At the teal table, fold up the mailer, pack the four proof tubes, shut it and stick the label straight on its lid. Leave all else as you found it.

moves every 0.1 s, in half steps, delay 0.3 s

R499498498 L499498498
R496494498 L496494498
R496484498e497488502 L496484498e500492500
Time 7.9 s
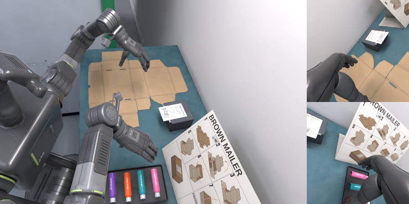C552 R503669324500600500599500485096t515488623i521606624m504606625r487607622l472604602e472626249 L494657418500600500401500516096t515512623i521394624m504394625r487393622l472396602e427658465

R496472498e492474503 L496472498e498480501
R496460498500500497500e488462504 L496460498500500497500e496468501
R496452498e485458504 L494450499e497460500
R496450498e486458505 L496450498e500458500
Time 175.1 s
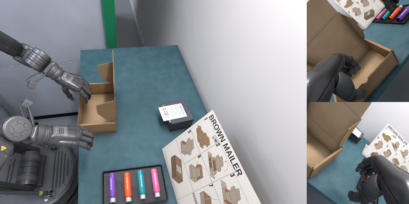C552 R450669328513599505594486533051t515514624i521580625m504580625r487581622l472582609e398625242 L437679383511599498402511515047t515484624i522421625m503424625r488427622l473423610e364672441

R498500502 L504490629498496489500
R498500502 L505492626498498489500
L504492628500498492500
R500500502 L504492629500496492500
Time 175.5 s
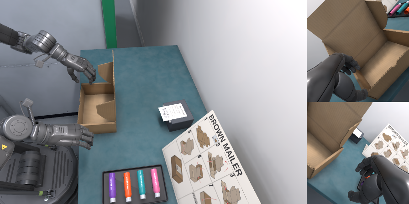C552 R450669328513599505594486532051t515514624i521580625m504580625r487581622l472582609e398626242 L438674410517598497402518513052t515487624i521420625m503419625r488419622l473417609e354667458

R500500502 L503492621500496492500
L502494580499498494500
L500496531
L500498502
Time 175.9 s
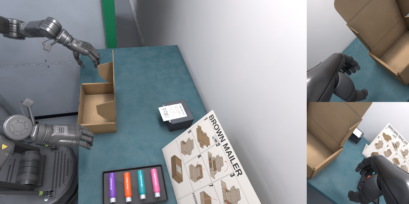C552 R450669329513599505594486532051t515514624i521580625m504580625r487581622l472582609e398626242 L439673435524597497404524512052t515487624i521420625m503419625r488419622l473417609e341659473

hold
hold
hold
hold
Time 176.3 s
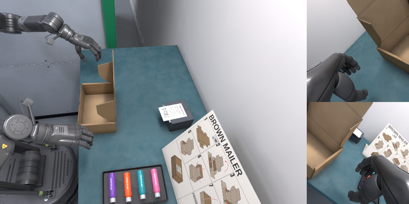C552 R450669329513599505594486532051t515514624i521580625m504580625r487581622l472582609e398626242 L439672442525597497404526511052t515487624i521420625m503419625r488419622l473417609e336655478

R498498498
hold
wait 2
B500497501
B500491504
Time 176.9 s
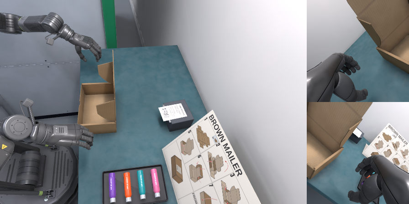C552 R450669329513599505594486532051t515514624i521580625m504580625r487581622l472582609e398626242 L439672442525597497404526511052t515487624i521420625m503419625r488419622l473417609e336655478

B500487505
R501500494500502500500 B500490504
hold
hold
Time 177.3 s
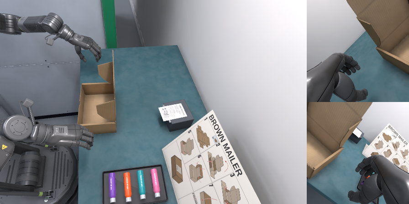C552 R451669328513599504594486533051t515514624i521580625m504580625r487581622l472582609e399626241 L439673442525597497404526510052t515487624i521420625m503419625r488419622l473417609e335655476

hold
hold
hold
hold
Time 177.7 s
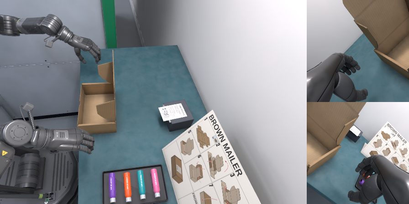C552 R451670325513599505594486532051t515514624i521580625m504580625r487581622l472582609e400626239 L439672439525597497404526510052t515487624i521420625m503419625r488419622l473417609e335655473

hold
hold
hold
R546510488493502503500
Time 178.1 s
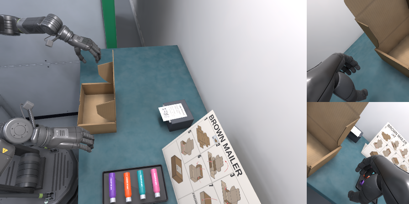C552 R451669326513599504594486532051t515514624i521580625m504580625r487581622l472582609e400626239 L439672440525597497404526510052t515487624i521420625m503419625r488419622l473417609e335655474

R594522473487504505500
R622528467482504506500
R622526467482504506500
R620526465482506506500
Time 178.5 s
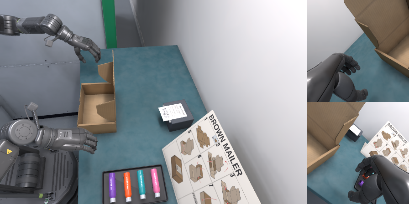C552 R457671324512599501594488532051t515514624i521580625m504580625r487581622l472582609e401626240 L439672440525597497404526510052t515487624i521420625m503419625r488419622l473417609e335655474

R618526465482506506500e548504553
R618528466483504504500e550500560
R620526467483504504500e552498569
R620526465481506504500e554500581
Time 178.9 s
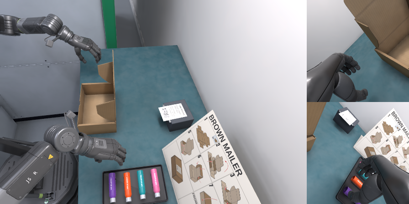C552 R481677317506599489596497529051t515514624i521580625m504580625r487581622l472582609e409628248 L440672440525597497404525510052t515487624i521420625m503419625r488419622l473417609e335655474

R618526466483506504500e554498592
R601522471485504503500
R583518475487502501500
R572514479487502501500
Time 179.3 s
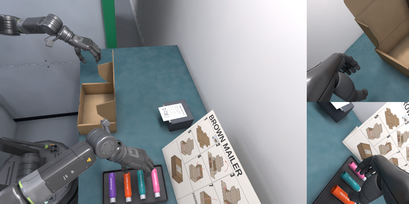C552 R505683309500597477596506526051t515514624i521580625m504580625r487581622l472582609e420628262 L440672440525597497404525510052t515487624i521420625m503419625r488419622l473417609e335655474

R551508484492502500500
R524502495
hold
R498498500498500498500
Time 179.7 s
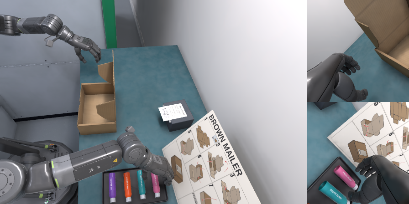C552 R522687304497595469597511523051t515514624i521580625m504580625r487581622l472582609e428627281 L439672440525597497404525510052t515487624i521420625m503419625r488419622l473417609e335655474

hold
hold
hold
R498522500500506500500t500501500i500499500m500499500r500499500
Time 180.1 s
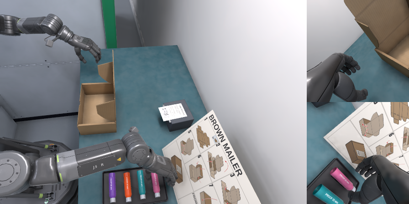C552 R524687304497595468597510523051t515514624i521580625m504580625r487581622l472582609e430626286 L439672440525597497404526510052t515487624i521420625m503419625r488419622l473417609e335655474

R497546497500510500500t500507500i500493500m500493500r500493500l500494500
R494560499500508500500t500512500i500488500m500488500r500488500l500489500
R494550499t500512500i500488500m500488500r500488500l500489500
R496528499t500511500i500488500m500488500r500487500l500489500
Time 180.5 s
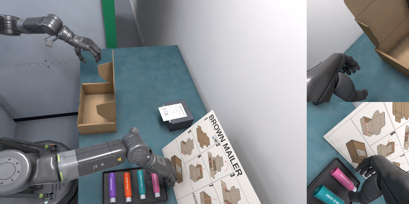C552 R524689304497595468597510521051t515514624i521580625m504580625r487581622l472582609e430627286 L439672440525597497404525510052t515487624i521420625m503419625r488419622l473417609e335655474

R497510497t500509500i500495500m500495500r500494500l500495500
Rt500499500i500495500m500495500r500495500l500495500
Rt501506498i500497499m500499499r500496500l500494500
Rt502519494i500490497m500495498
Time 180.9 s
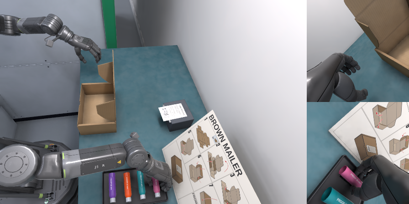C552 R523699304496595468598510518023t515527625i521565625m504565626r487565622l472568609e429631292 L439672440525597497404525510052t515487624i521420625m503419625r488419622l473417609e335655474

Rt503531488i499486495m500493497
Rt503531487i499485494
Rt503531488i499483494m500490497r500497499l500498500
Rt503529488m501490496r501494498
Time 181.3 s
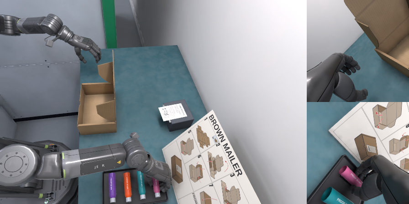C552 R523699304496595468598510518019t515529624i521563625m504563625r487560622l472562609e429631292 L439672440525597497404525510052t515487624i521420625m503419625r488419622l473417609e335655474

R498492498t503527489
R500478498t503525491i500485495m501492497r501496498
R502458498t502521493i500487496m500493497r500498499
R504438501t500514496i500490497m500495498r500499500
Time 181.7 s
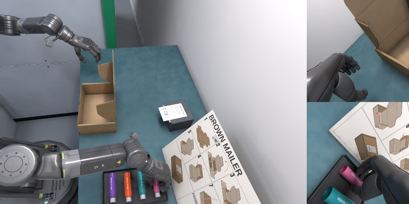C552 R523699304496595468598510518017t515530624i521563625m504563625r487559622l472560609e429631292 L439672440525597497404525510052t515487624i521420625m503419625r488419622l473417609e335655474

R502444500t500513496r500501500
R500466500t500513496i499491497m500496498
hold
Rr500499500
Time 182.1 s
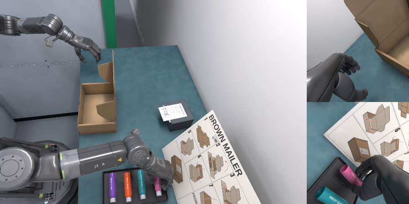C552 R524690304496595468598510518018t516530624i521563625m504563625r488557621l472560609e430628289 L440672440525597497404525510052t515487624i521420625m503419625r488419622l473417609e335655474

Rt501516495i500490497m500495498
R495498503500498500500t501518495i500489497m501494498
R474494515502488500500r500498500e489498459
R449488528502474500500e479504426
R433486534502466500500t501519494i499488496r500498499
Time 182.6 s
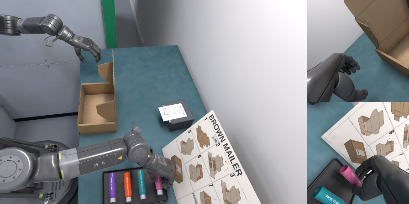C552 R524688304496595468598510518019t515530624i521563625m504563625r488558621l472560609e430627288 L440672440525597497404525510052t515487624i521420625m503419625r488419622l473417609e335655474

R419484544504458501500t501520493i499487496m500493498r500497499
R404482555506450501500t501522492
R392478562506442499500i500486495m500493497
R387478565506440499500t501521493
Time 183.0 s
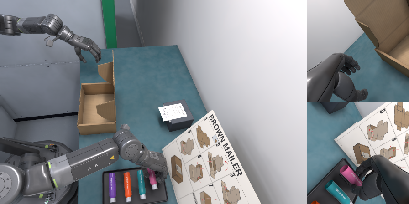C552 R517687309501595468594510532018t515530624i521563625m505563625r488558622l472560609e427627276 L440672440525597497404526510052t515487624i521420625m503419625r488419622l473417609e335655474

R385478565506438501500t500520493i499487495e471488445
R387478565506438501500t500519494i499488496m500494498e477486456
R390478564506440501500
R388476563506440501500t500519494i500489497m500495498
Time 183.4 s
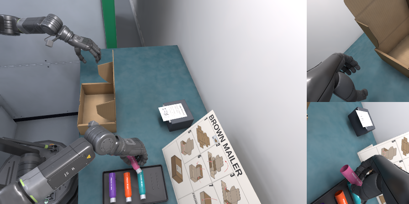C552 R497683321513596474576507565018t516530624i522563625m504563625r487557622l472560609e419629261 L439672440525597497404525510052t515487624i521420625m503419625r488419622l473417609e335655474

R390476564506440501500t500518494
R390478564506440501500
R389478566506440501500t500517495
R394480565506440501500
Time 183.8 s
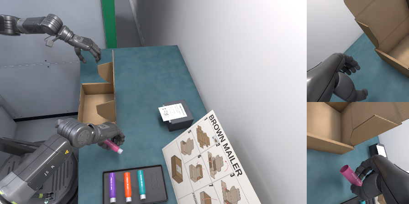C552 R475679334522596485543505590018t515530624i521563625m504563625r487557621l472560609e415626253 L439672440525597497404525510052t515487624i521420625m503419625r488419622l473417609e335655474

R412484573506450499500
R438490585508464500500t500517495i499490497
R466496599510480500500
R487500606512492501500t499511497i499493498m500497499r501499499e537522576
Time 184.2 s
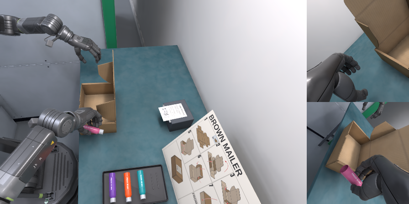C552 R454675348526597498503501600018t515529624i521563625m504563625r487557622l472560609e414626253 L439672440525597497404525510052t515487624i521420625m503419625r488419622l473417609e335655474

R498504610514498501500
R505506608515500499500t500512497
R512514605519502498500t500514496i500492497m500496498
R523522599522502493500t501516495i500490497
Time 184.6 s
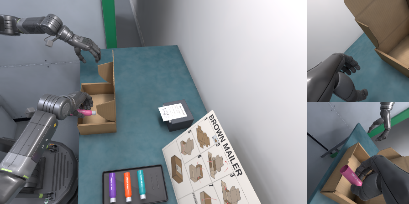C552 R445674364526596507486496599018t515529624i521563625m504563625r487557621l472560609e420631264 L439672440525597497404525510052t515487624i521420625m503419625r488419622l473417609e335655474

R531536583523502491500t501517495m501495498
R531548564521502490500t501519494i499490497
R524566540514502493500t501520494i499488496m501494498r500498499
R515580518
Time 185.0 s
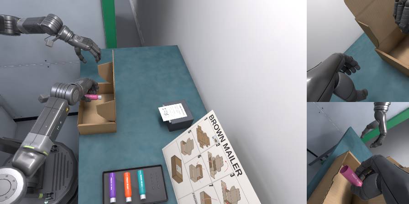C552 R448677389527594520486484598019t515529624i521563625m504563625r488557621l472560609e424637281 L439672440525597497404525510052t515487624i521420625m503419625r488419622l473417609e335655474

R508576502
R503562497502502498500
R501540496t500513496i500492497m500496498r500499500
Rt500512497i500492498
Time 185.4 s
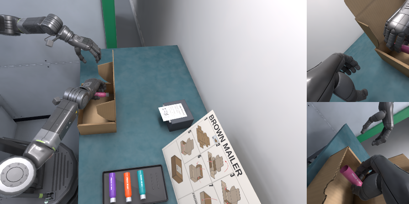C552 R453690400531591528486475596018t515529624i521563625m504563625r488557621l472560609e422645289 L439672440525597497404525510052t515487624i521420625m503419625r488419622l473417609e335655474

hold
Rt501516495i500490497m500495498
Rt501519494i500489496r500498499
Rt501514496i500492498m500496499r500499499
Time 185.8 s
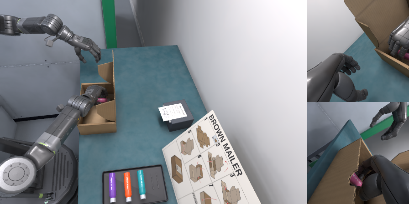C552 R454698400532590529487474596019t515529624i521563625m504563625r488557621l472560609e419649290 L439672440525597497404526510052t515487624i521420625m503419625r488419622l473417609e335655474

Rt500504499i499498499m500499499r500499500
Rt500499500i499501500m500501500r500501500l500501500
Rt500498500i500501500m500501500r500501500l500502500
Rt500497500i500502500m500502500r500502500l500503500
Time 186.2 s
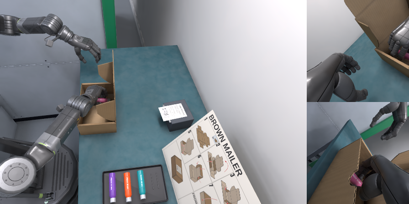C552 R454699400532590529487474596019t515529624i521563625m504563625r488557621l472560609e419649290 L439672440525597497404526510052t515487624i521420625m503419625r488419622l473417609e335655474

Rt500497500i500502500m500502500r500503500l500503500
Rt500493501i500506500m500506500r500509500l500508500
Rt500490501i500507500m500507500r500510500l500510500
Rt501489501r500511501l501510500
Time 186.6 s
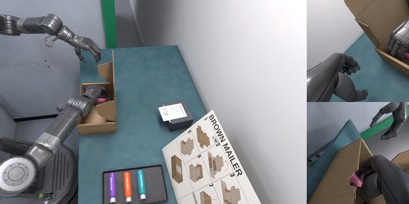C552 R454699400532591528487475596022t515528624i521566626m504565626r488559621l472562609e419649290 L439672440525597497404526510052t515487624i521420625m503419625r488419622l473417609e335655474

Rt501489500i500502500l501507500
hold
Rt502491500
Rr500501500
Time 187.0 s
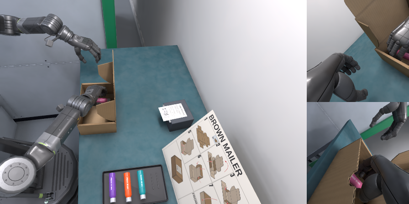C552 R454698400532591528487475596033t514524624i521572626m504572626r488569621l472572610e419649290 L439672440525597497404526510052t515487624i521420625m503419625r488419622l473417609e335655474

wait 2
Rt503495502
R499496496
R497474493
R498454491t503496501
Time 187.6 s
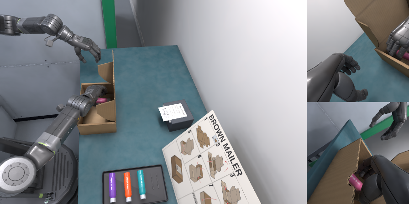C552 R454698400532591528487475596038t514519623i521573626m504573626r488573622l473575610e420649290 L439672440525597497404526510052t515487624i521420625m503419625r488419622l473417609e335655474

R499458494t500502500e510480490
Rt498505499
Rt498505499
hold
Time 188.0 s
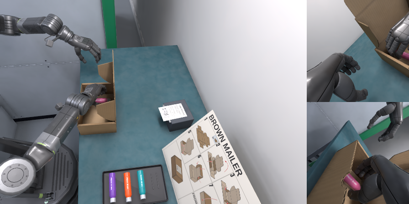C552 R454694399532591528487475596043t517515625i521573626m504573626r488574622l473575610e420647289 L439672440525597497404525510052t515487624i521420625m503419625r488419622l473417609e335655474

hold
Rt500501500
hold
R497498495
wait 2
R498496498
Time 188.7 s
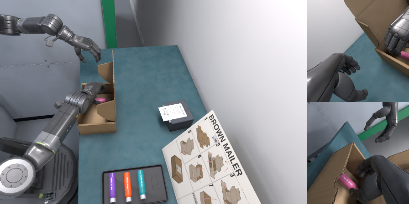C552 R454692399531591528487475596037t515520625i521573626m504573626r488574622l473575610e421646288 L439672440525597497404525510052t515487624i521420625m503419625r488419622l473417609e335655474

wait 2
R494476489500498502500t500494500i500506500m500506500r500506500l500506500
R490440473498498502500t500493500i500508500m500508500r500507500l500507500
R480420451491498504500
R466430429482498506500
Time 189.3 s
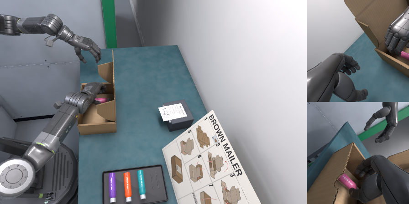C552 R453692398531591528487475596037t515521625i521573626m504573626r488574622l473575610e421646288 L439672440525597497404525510052t515487624i521420625m503419625r488419622l473417609e335655474

R466448411478498507500
R475464400478498505500t500499500
R487478391481500504500
R494486386483500502500
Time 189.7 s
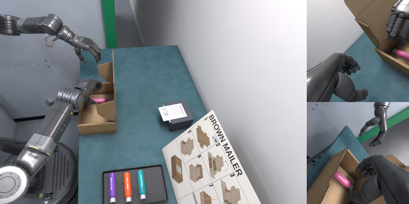C552 R451681392529592525486478597051t515514625i521580626m504580626r488580622l473582610e423639280 L439672440525597497404526510052t515487624i521420625m503419625r488419622l473417609e335655474

R503492386485504503500
R510496390487508501500
R525504397492522500500e462472432
R544514403494540499500
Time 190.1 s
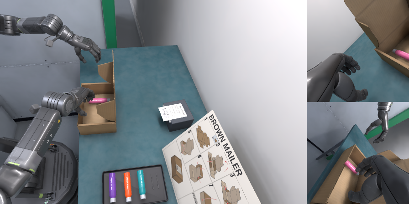C552 R446674368527596511486493599052t515513625i521580626m504581626r488580622l473582610e420631265 L439672440525597497404526510052t515487624i521420625m503419625r488419622l473417609e335655474

R561520411495554497500
R571524417497560495500
R584524426495562495500
R591522438493560496500
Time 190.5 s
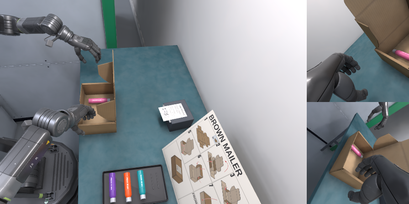C552 R451675347527596501501499600052t515513625i521580626m504581626r488580622l473582610e412626250 L439672440525597497404526510052t515487624i521420625m503419625r488419622l473417609e335655474

R605522449490558500500
R616522458489556504500
R620520459489554504500
R614516455491554504500e544504561
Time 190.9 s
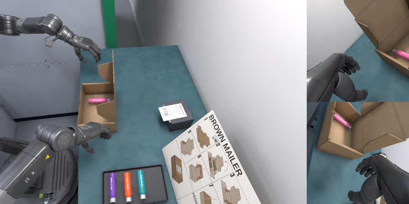C552 R465680333527595488537501593052t515513625i521580626m504581626r488580622l473582610e409627247 L439672439525597497404526510052t515487624i521420625m503419625r488419622l473417609e335655474

R605514443493558503500e537500555
R591510432498562502500
R583506420500564500500
R576506416500564498500
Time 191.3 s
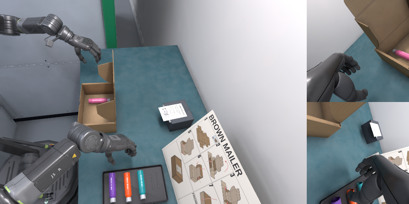C552 R491685321515595471573510568052t515513625i521580626m504581626r488580622l473582610e417630258 L440672440525597497404525510052t515487624i521420625m503419625r488419622l473417609e335655474

R558504433500550498500
R527500469500524498500
hold
hold
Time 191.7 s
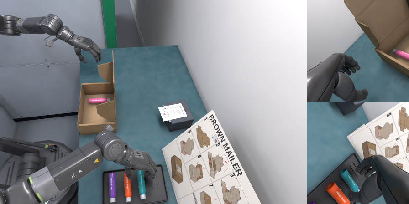C552 R508687306499595467595511530052t515513625i521580626m504581626r488580622l473582610e422630268 L439672440525597497404526510052t515487624i521420625m503419625r488419622l473417609e335655474

hold
R498498500500500500500
Rt500501500i500499500m500499500r500499500l500501500
R498514500t500506500i500494500m500493500r500494500l500496500
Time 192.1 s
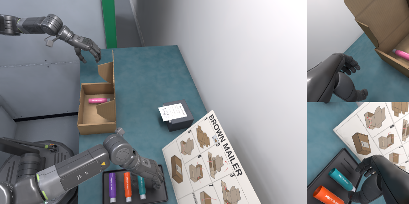C552 R511688302496595468597511520052t515513625i521580626m504581626r488580622l473582610e423630270 L440672440525597497404525510052t515487624i521420625m503419625r488419622l473417609e335655474

R496538501t500512500i500488500m500488500r500488500l500490500
R492556500t500512500i500488500m500487500r500488500l500490500
R492554498t500511500i500487500m500487500r500487500l500490500
R494538499t500510500i500494500m500494500r500494500l500490500
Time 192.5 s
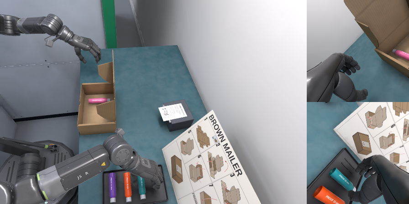C552 R511688302496595468597511520049t515515625i521579626m504579626r488579622l473582610e423630270 L439672440525597497404525510052t515487624i521420625m503419625r488419622l473417609e335655474

R496516499t500504500i500494500m500495500r500495500l500496500
Rt501507498i500496499m500498499r500494500l500494499
Rt502519493i500489496m500494497l500494499
Rt503528489i499485494m500492496l500494500
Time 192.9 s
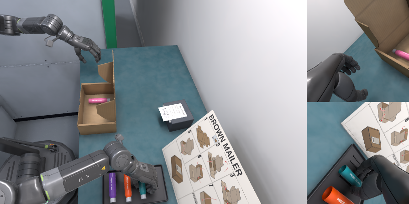C552 R510699302496595468598510520022t515527625i521564626m504564626r488563622l473567610e422635272 L439672440525597497404525510052t515487624i521420625m503419625r488419622l473417609e335655474

Rt503525491i499487495m500493497r500496498
Rt503527490i499485495m500492497r500495498l500498500
Rt503527490i500485495
Rr501497499
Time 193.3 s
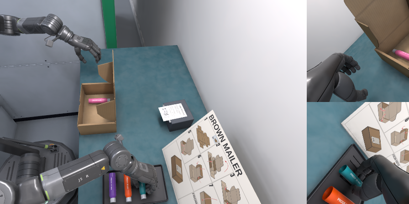C552 R510699302496595468598510520018t515529624i520562625m504562625r487559622l473560609e422635272 L439672440525597497404525510052t515487624i521420625m503419625r488419622l473417609e335655474

R498500498t503525491i500486496m501493498
R500488498t503523492i500487496
R500470498t502522493i500488496m501494498r500498499
R504446499t502519494r500499500e506472489
R504438501t501517495i499489497
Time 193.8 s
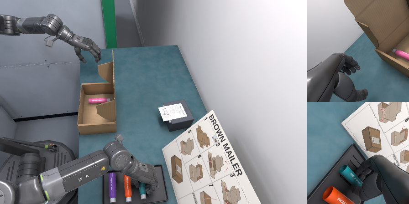C552 R510699302496595468597510520018t515529624i521562625m503562625r488557621l473559609e422635272 L439672440525597497404526510052t515487624i521420625m503419625r488419622l473417609e335655474

R502454502t501516495m500494498
Rt501515496i499490497m500495498
hold
Rt501514496
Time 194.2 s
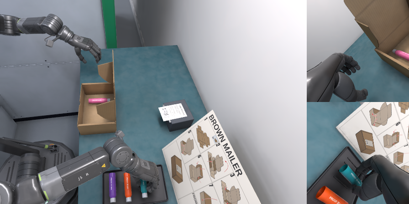C552 R511691302496595468597510520018t515529624i521563626m504562626r488557621l472559609e423631271 L440672440525597497404525510052t515487624i521420625m503419625r488419622l473417609e335655474

Ri500491497
hold
R490494506500494500500t501515496i500490497
R461484530502472500500t501516495
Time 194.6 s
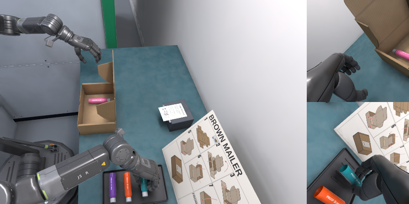C552 R511689302496595468597511520019t515529624i521563626m504562626r488556621l472559609e423630270 L440672440525597497404525510052t515487624i521420625m503419625r488419622l473417609e335655474

R430474556502448502500t501517495
R413468569503434503500
R409466570503434503500m500494498
R403470569505436503500
